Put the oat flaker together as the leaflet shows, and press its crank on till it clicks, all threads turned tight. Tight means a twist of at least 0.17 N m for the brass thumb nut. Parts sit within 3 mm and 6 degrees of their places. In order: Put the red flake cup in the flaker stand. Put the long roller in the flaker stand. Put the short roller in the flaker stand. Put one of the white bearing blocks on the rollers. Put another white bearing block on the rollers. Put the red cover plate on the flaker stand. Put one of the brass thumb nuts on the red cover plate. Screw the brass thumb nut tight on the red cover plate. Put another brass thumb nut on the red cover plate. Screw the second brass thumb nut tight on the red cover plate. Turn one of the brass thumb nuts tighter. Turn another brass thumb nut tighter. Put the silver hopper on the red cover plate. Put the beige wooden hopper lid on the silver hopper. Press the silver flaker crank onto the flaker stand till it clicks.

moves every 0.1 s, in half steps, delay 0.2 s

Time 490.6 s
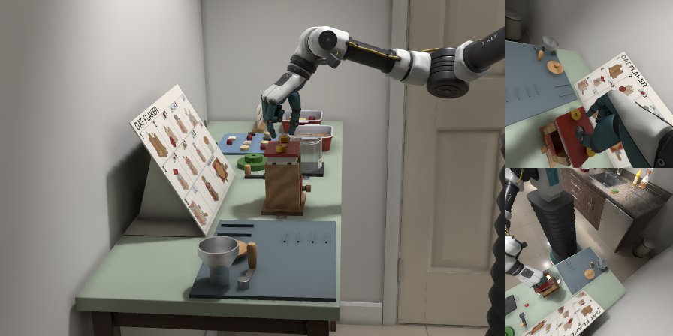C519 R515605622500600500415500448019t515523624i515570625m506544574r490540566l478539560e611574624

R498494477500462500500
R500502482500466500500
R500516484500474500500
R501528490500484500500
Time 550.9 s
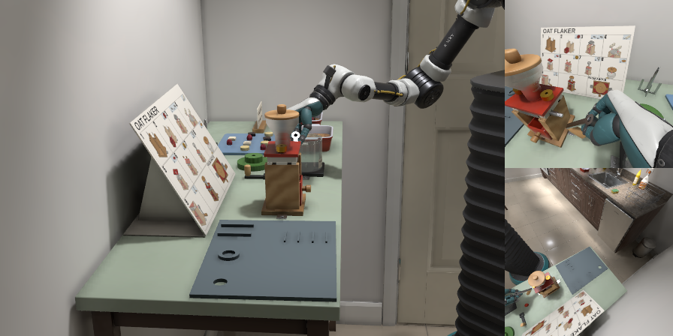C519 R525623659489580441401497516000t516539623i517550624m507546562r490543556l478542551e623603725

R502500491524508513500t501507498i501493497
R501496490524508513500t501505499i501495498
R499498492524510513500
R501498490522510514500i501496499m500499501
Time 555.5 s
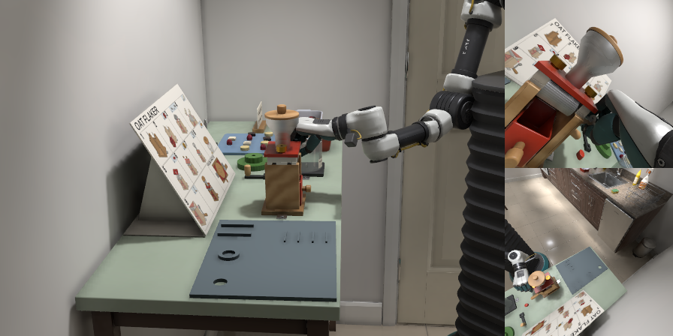C519 R520626646443579525422439516000t516539623i517549624m507545563r490543556l478542551e632608676

R509498526505490491500t502511496i502490495m500501499
R508500521508484488500t501509497i501492497
R508500515509482487500t501506498i501495498
R507500514510480485500t501504499i501496499
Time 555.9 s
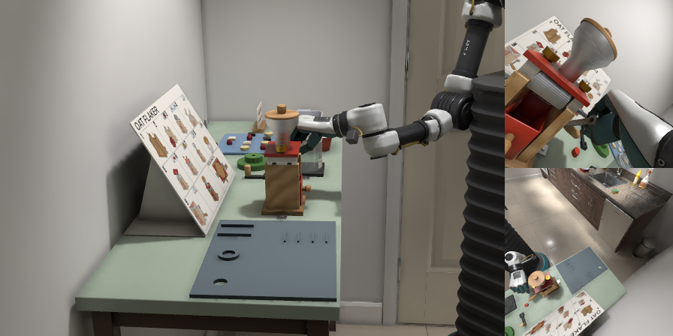C519 R521626651445580524420442511000t516539623i517549624m507545563r490543556l478542551e634610681

R506500511510480485500m500499501
R508500512509482484500
R508500512509482484500t501506499
R508500512510482485500
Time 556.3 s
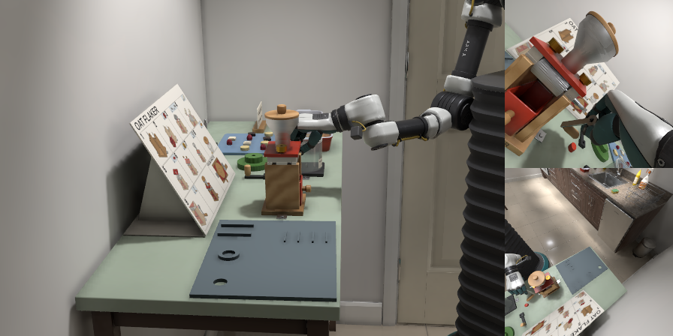C519 R522627653450583522414449498000t516538624i517550624m507545562r490543556l478542551e635611685

R509500511509480487500
R509500511508480485500i500494498
R506500511509482484500
R506500511510482485500
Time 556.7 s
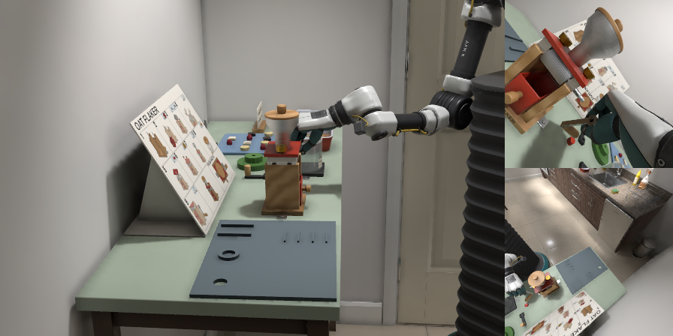C519 R524628656456587522410458484000t516538624i517550624m507545563r490543556l478542551e635611689

R506500511510482485500t501507498i501494498
R508500512510480485500
R508500512509480484500
R508500512509482484500
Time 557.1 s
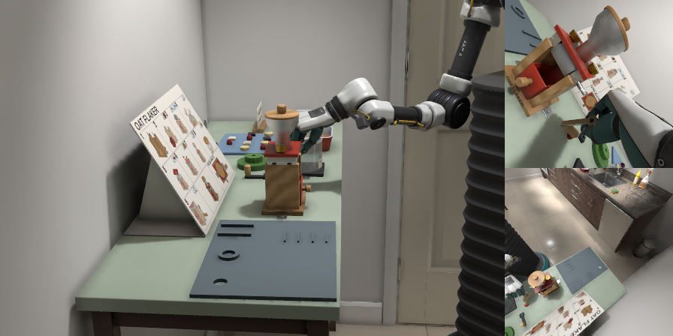C519 R525629659463590522410471469000t516538624i517551625m507545563r490543556l478542551e632611694

R506500511509482484500
R506500511509482487500
R506500511509480487500
R509502511509480484500
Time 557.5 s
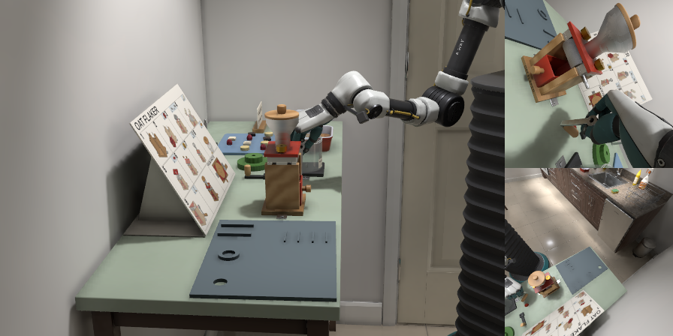C519 R526630661469592523412481457000t516538624i517551625m507545563r490543556l478542551e630610697

R508500509509482484500
R508500509508484485500
R506498508508486488500
R505498504504490493500
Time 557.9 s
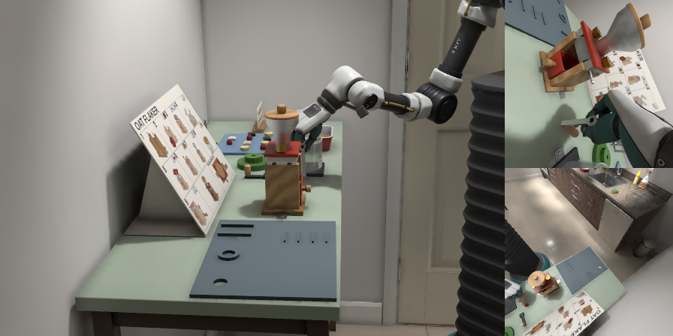C519 R528631663476594525417493445000t516538624i517551625m507545563r490543556l478542551e626609701

hold
hold
hold
Rt501503499i501497499
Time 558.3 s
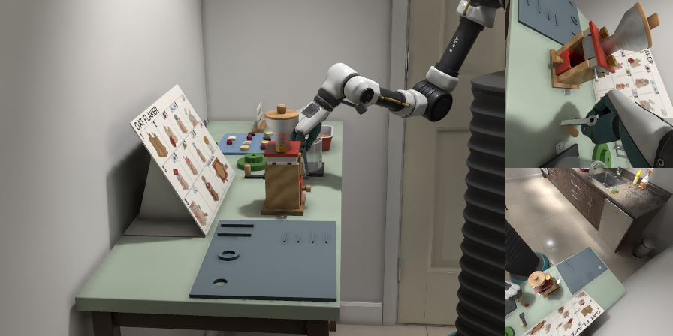C519 R528631665479594527421500439000t516538624i517551625m507545563r490543556l478542551e624608703

Rt499500500i500499500
Rt500498500i500502500
Rt500496500i499504500
Rt500496500i499505500
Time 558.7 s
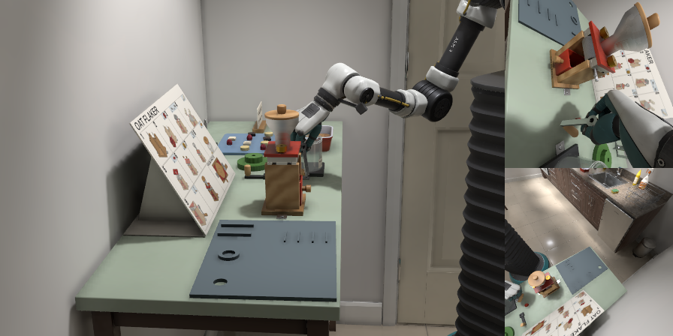C519 R528631664479594527421500439000t516537624i517551625m507545563r490543556l478542551e624608703

Rt500497500
Ri500502500
hold
Rt500498500i499505500m500499504r500500503l500500502
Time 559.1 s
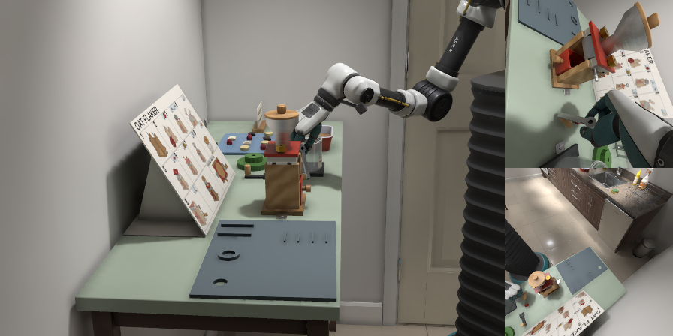C519 R528631664479594527421500439003t515532625i516556625m507545563r490543556l478542551e624608703

Ri499506500m500500505r500498506l501498505
Ri499506500m500498505r500499503l501497504
Rm500498504r500498505l501498504
Rt500498500m500499504r500498504l500500503
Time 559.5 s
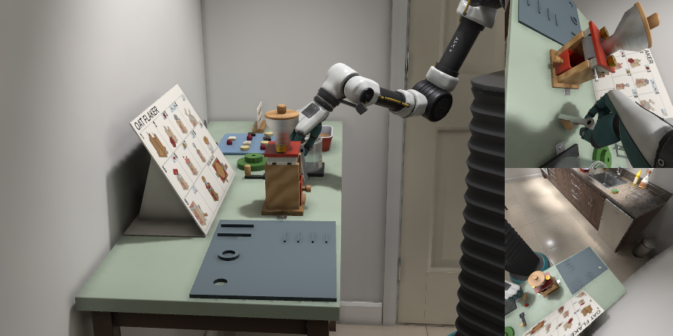C519 R528631664479594527421500439007t515530625i515561625m507544568r490542560l478541555e624608703

hold
Rt500499500m500500502r500500502l500500502
Rm499501502
Rt500501500r500500501
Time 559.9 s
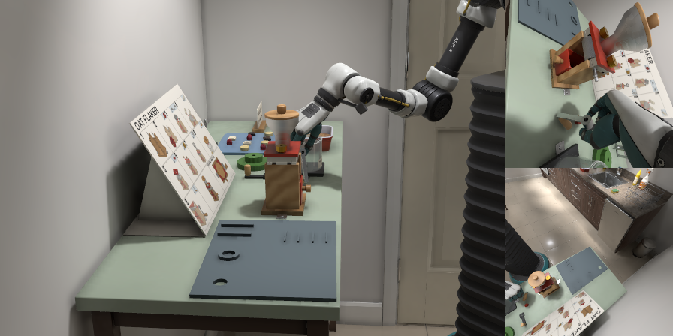C519 R528631664479594527421500439009t515529624i515564625m507543572r490540564l478540558e624608703

hold
hold
Rm500500501
hold
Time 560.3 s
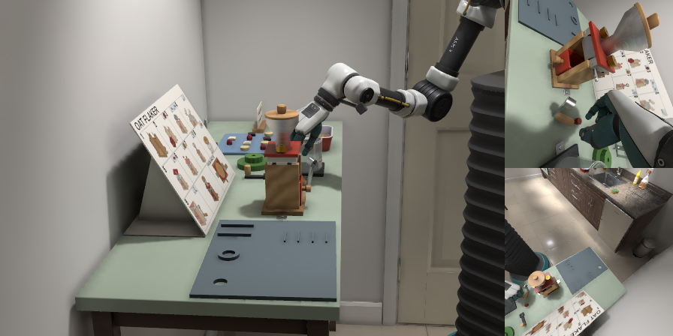C519 R528631664479594527421500439009t515529624i515564625m506543573r490540566l478539559e624608703

hold
hold
hold
hold
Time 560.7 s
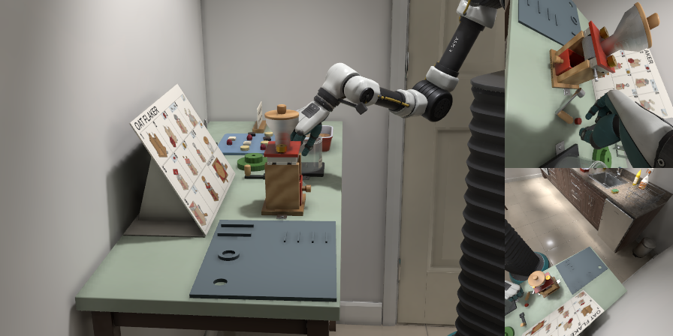C519 R528631664479594527421500439009t515530624i515564625m506543574r490540566l478539559e624608703

hold
hold
hold
R496492499495502496500t500495500i500505500
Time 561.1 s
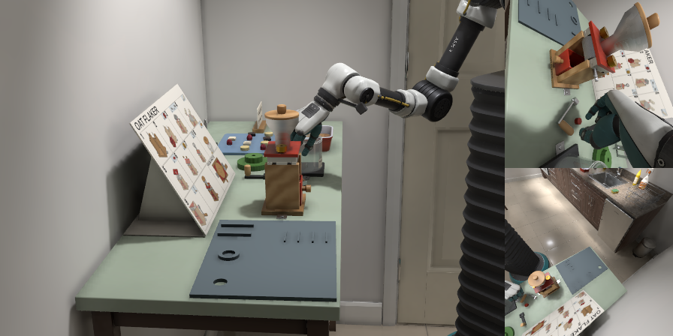C519 R528631664479594527421500439009t515530624i515564625m506543574r490540566l478539559e624608703

R488488495489502491500
R480492493483504483500
R478504492477504477500
R474508490474504475500
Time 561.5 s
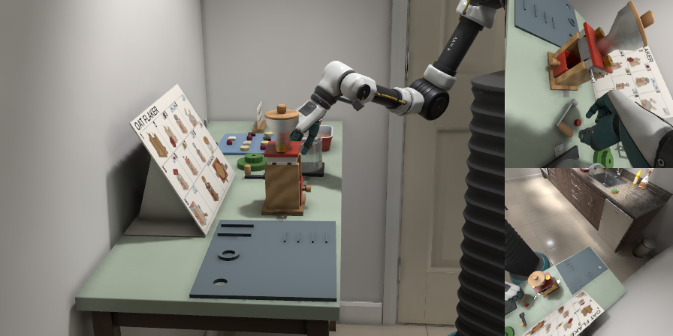C519 R527630664483596522420500440015t515526624i515568625m506543574r490540566l478539559e622607703

R474510490473504476500
R474508490473506476500
R475510489473506476500
R475510489474504475500
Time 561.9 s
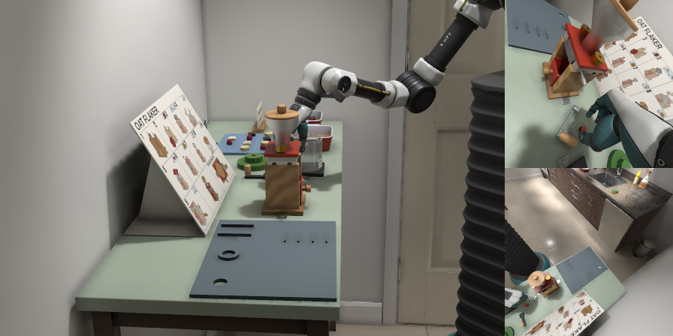C519 R522633661500600506419503442016t515525624i515569625m506543574r490540566l478539559e613601706

R475512489474504475500
R474512490473506476500
R475512492473506476500
R475512492474504478500
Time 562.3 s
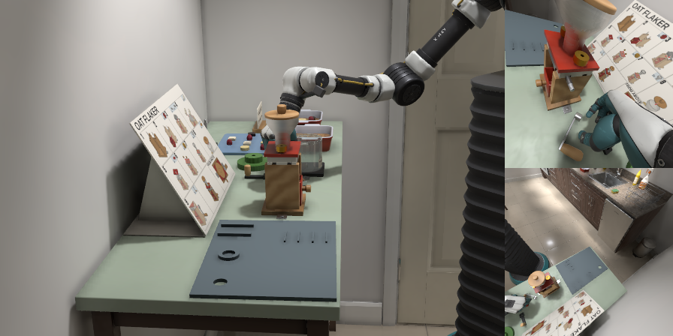C519 R517636659517598488418508444016t515525624i515569625m506543574r490540566l478539559e605596705

R477510490476504476500
R480508493480504480500
R487504494485504487500
R495502496491502492500
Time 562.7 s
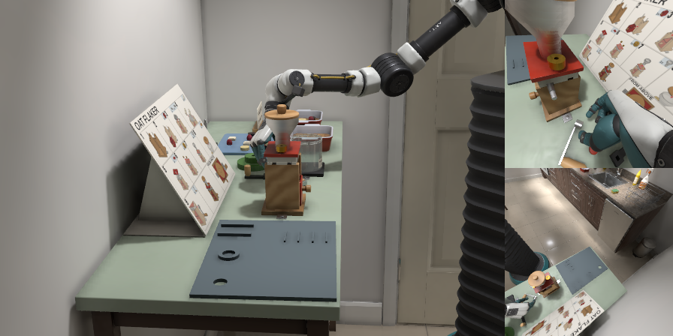C519 R512639656534589469418512445016t515525624i515569625m506543574r490540566l478539559e594585700

hold
hold
hold
hold
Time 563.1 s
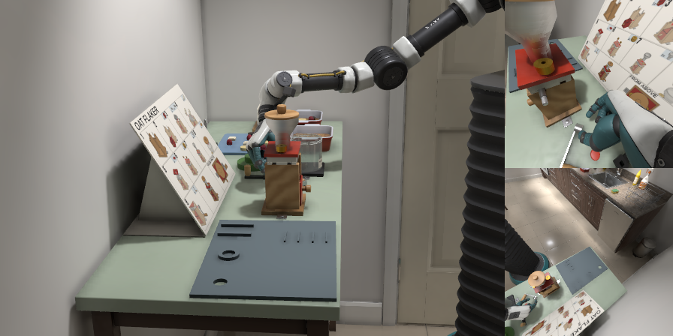C519 R511639656537586465418513445016t515525624i515569625m506543574r490540566l478539559e591582698

R511512496500500503500
R515528492
R519540490500500503500
R515534492
R511528496500500503500
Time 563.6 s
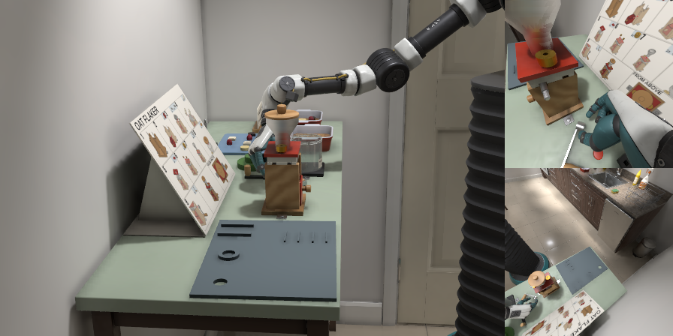C519 R512643655536587465417512445016t515525624i515569625m506543574r490540566l478539559e592584698

R505520497
R504510498
hold
hold
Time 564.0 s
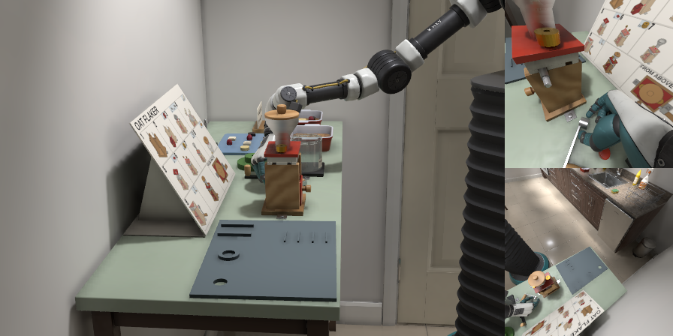C519 R514650654535587465417511445016t515525624i515569625m506543574r490540566l478539559e593585696

Rt500506500i499497501
hold
Rt500506500i500496500
Rt500505500i501493500
Rt500505500i501493500
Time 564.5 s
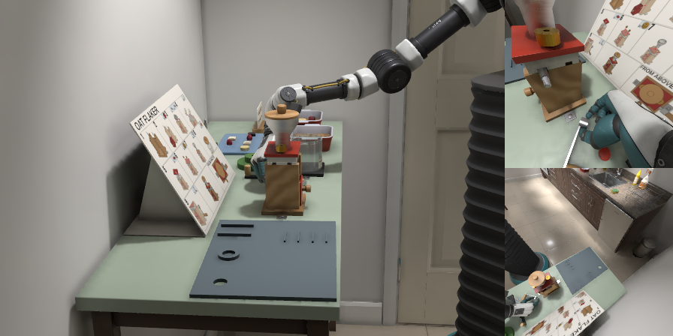C519 R513649654534587465417510445010t515530625i515567626m506543574r490540566l478539559e593584696

Rt500503499i500496499
Rt501509497i501491497m500500498r500500499l501500499
Rt501514495i502486495m500500497r500500497l501500497
Rt501516495i502484495m500500497
Rt501517495i502483495m500500497r500500497l501500497
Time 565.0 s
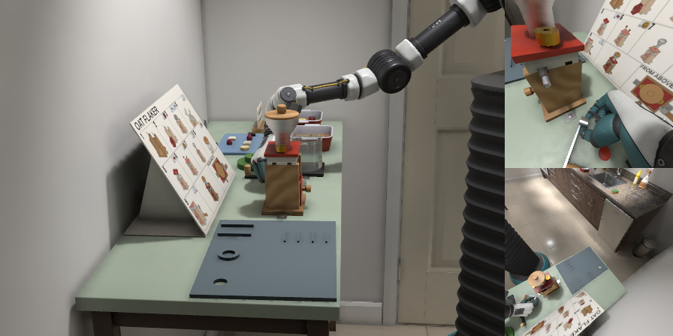C519 R513650654534587465417510445007t516532624i516563626m506543573r490540565l479539559e593584696

Rt501516495m500500497r500500497
Ri502484494m500500497r500500497l500500498
hold
Rm500500497r500500497l500500498
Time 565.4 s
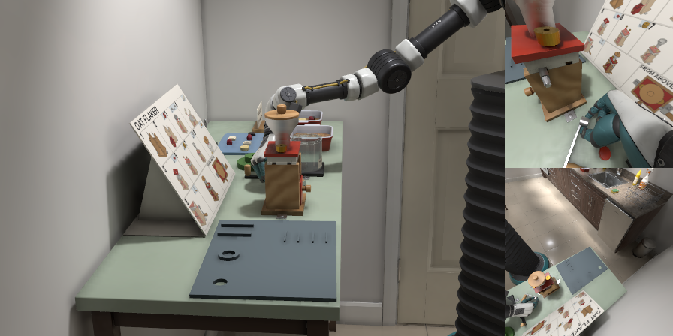C519 R513649654534587465417511445006t515532624i515563626m506544569r490540561l479539555e593584696

R504486501
R504464501m500500497r500501498l500501498
R506448500499504504500t501514496i502486496m500500497
R510446501497512513500t501509498i501492498r499501499l500501499
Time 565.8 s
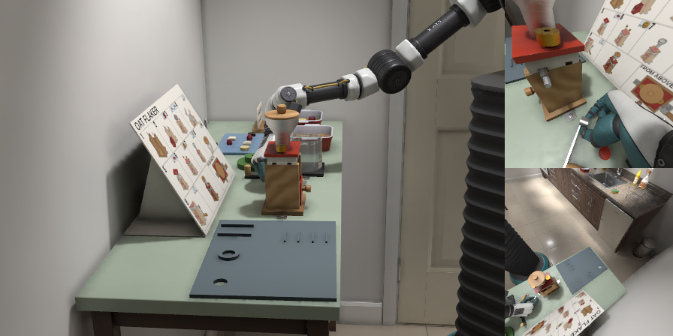C519 R514647654535587465417511445006t515532624i515562625m506544566r491540558l479540553e594585697

R516454500495518517500t501508498i501493498m500501498r499501499l500501499
R520460499494522522500t502510497i501491498r500502499
R521466497493524523500t502512496i501490497
R522470496492524525500t502514496i502488497
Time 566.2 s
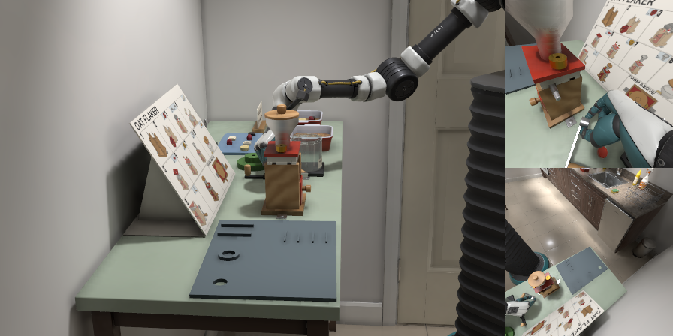C519 R515639654521589460411501454007t514532625i515563625m506545563r490542557l478541551e603594708

R520472496492524525500t502515496i502486496r499501499
R520472496495524524500t503516495i503485495
R521474497495524524500t503517495i503484495
R522472496495524524500
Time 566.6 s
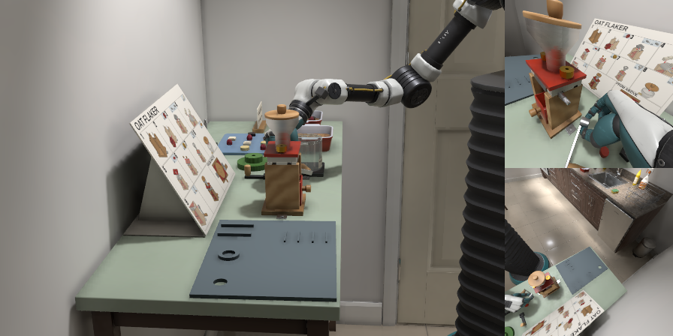C519 R518634653499589455406484469006t515532625i515563626m506545563r490543556l478541551e615601715

R520474496492524525500
R520474496493524523500
R520476496495524524500
R520474496495524524500
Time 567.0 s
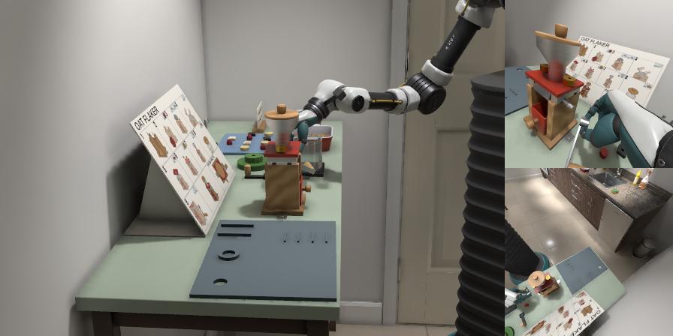C519 R521629653477585453407467486006t515532625i516562626m506545563r490543556l478541551e626606716

R518474495493524526500
R518474495495524524500
R518476495496522523500
R515480495496518520500
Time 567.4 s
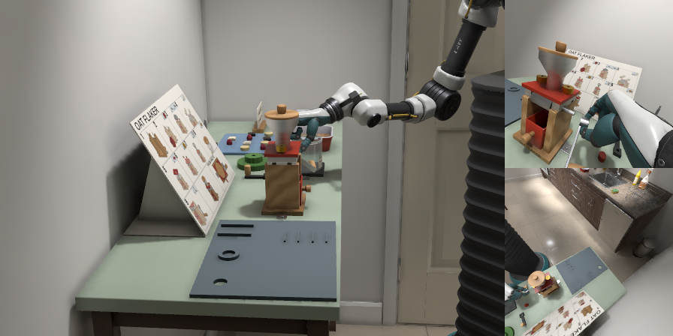C519 R523624652458579454412453501006t515532625i516562626m506545563r490543556l478541551e633610713

R511486496495514514500
hold
R501494498500502503500
hold
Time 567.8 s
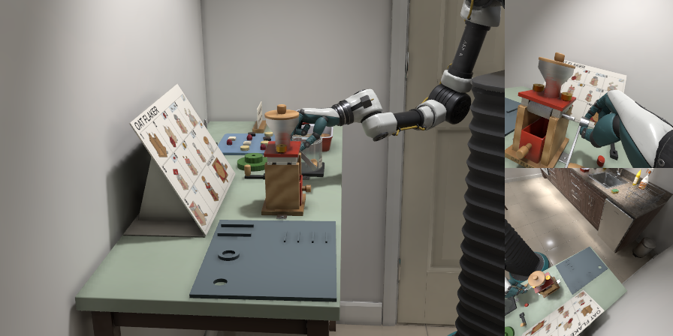C519 R525621652444572458418444512006t515532625i516562626m506545563r490543556l478541551e639612710

hold
R501498496503502500500
R501498493504506498500
R501498490504508498500
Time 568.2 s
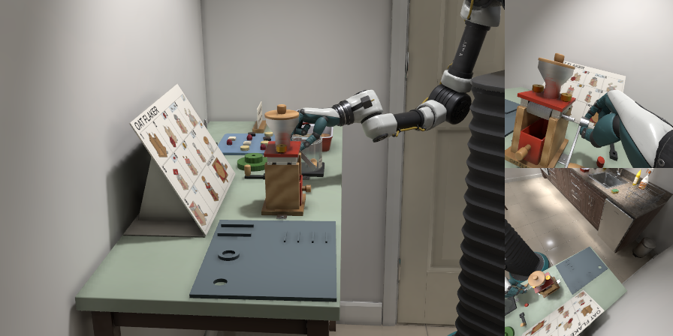C519 R525621652444571458419443512006t515532625i516562626m506545563r490543556l478541551e639612709

R501496490506506500500t504517494
R499498492506506500500
R499498492506506500500
R501498487
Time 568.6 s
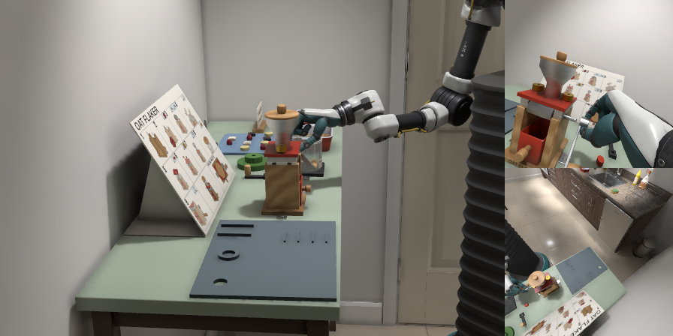C519 R525621650443573463419443514006t516532625i516562626m506545563r490543556l478541551e640613706

R500498484
R500496482
R499496483
R501496487
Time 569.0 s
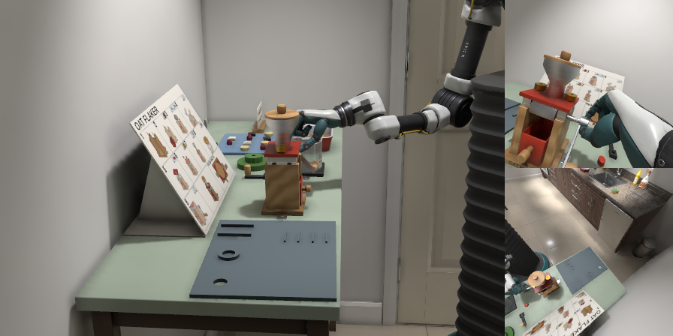C519 R524622648442574466419443515006t517532624i516562626m506545563r490543556l478541551e640613702

hold
hold
hold
R501496493t502522492i502480493
R501498487t503524491i503479492
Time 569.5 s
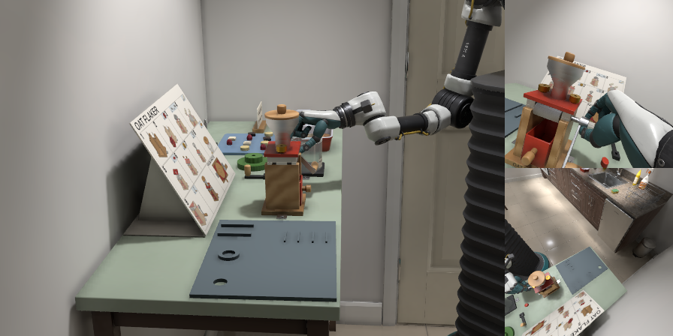C519 R524621646442574466419443515006t517532624i516562626m506545563r490543556l478541551e639613699

R500498482t503524491
R499498483
R499496486
hold
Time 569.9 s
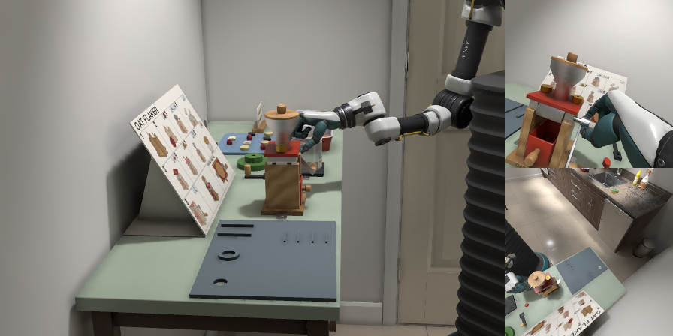C519 R524622645442574466419443515006t514533624i517563626m506545563r490543556l478541551e639613697

hold
R501498496
R502498504t507523491i502478491
R502498510
R502496513
